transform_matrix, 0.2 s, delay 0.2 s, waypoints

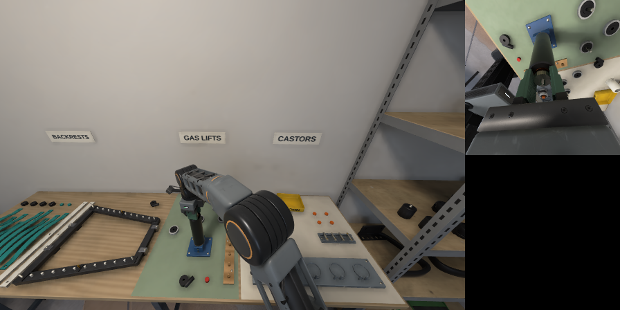R 467 335 244, 0 0 -100, 99 -14 0, 27. Base. Camera 31 169 766, 87 2 -49, 2 -100 0
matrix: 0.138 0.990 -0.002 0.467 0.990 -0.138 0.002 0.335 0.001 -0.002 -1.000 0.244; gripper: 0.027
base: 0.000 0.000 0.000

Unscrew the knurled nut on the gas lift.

matrix: -0.297 0.955 0.006 0.468 0.955 0.297 0.003 0.336 0.001 0.007 -1.000 0.245; gripper: 0.000
base: 0.001 0.000 0.001
